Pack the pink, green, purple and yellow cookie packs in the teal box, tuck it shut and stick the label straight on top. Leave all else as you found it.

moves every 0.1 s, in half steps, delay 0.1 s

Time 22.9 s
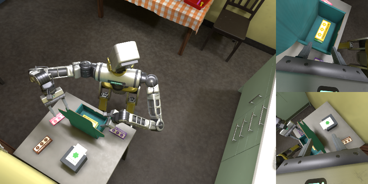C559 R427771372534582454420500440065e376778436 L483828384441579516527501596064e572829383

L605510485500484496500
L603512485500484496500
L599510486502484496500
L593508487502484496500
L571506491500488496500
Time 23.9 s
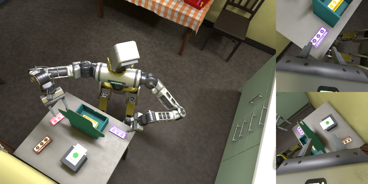C559 R427771372534582454420500440065e376778436 L521831378443582503505500600064e608824403

B497500496
B491500482
B483500464
R497498504 B477501449
B473502440
L498500500 B472502439
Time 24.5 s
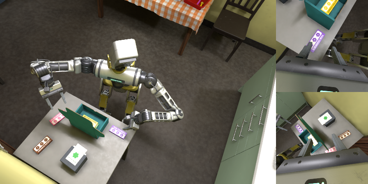C559 R419771385530582451415500448065e375778454 L514831383444582509515499599064e603824400

B475501446
B481501459
L502500498 B489500477
B493500491
R502502496 L502500498 B484500493
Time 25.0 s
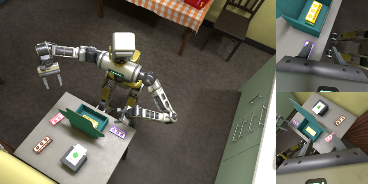C559 R409771413521582446407500463065e378778487 L502831394446582518531500595064e592824394

L502500500 B468501486
B455501479
L500498504 B451501477
B456500479
B469500485
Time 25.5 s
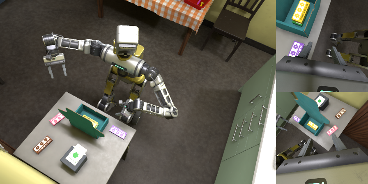C559 R413771433518582445405500469065e386778510 L505831410447582521537500593064e595824405

B487500493
L500502496
hold
hold
hold
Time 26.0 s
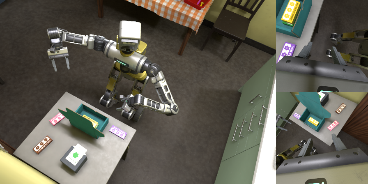C559 R415771443516582445404500471065e390778520 L506831417448582523539499592064e596824410

hold
L501502488500500500512
L501506472500502500500
L500510450500504500500
L500514432500506500500
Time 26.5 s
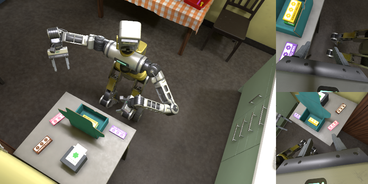C559 R415771443516582445404500471065e390778520 L506832414448582523540500592076e596824410

L500518419500506500500
L502520415500506500500
L503520413498506500500
L503520413498506500500
L504518417
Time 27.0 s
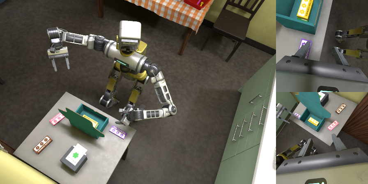C559 R415771443516582445404500471065e390778520 L506836393449582526545499589076e592824408

L505518423500504500500
L505514441
L504510463498502500500
L502504482
hold
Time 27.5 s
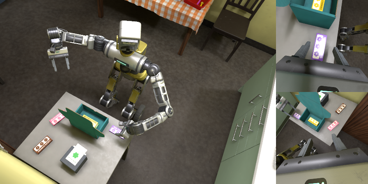C559 R415771443516582445404500471065e390778520 L508840376450582528548500588076e586822404

hold
hold
L498510502
L495522505
L491536505
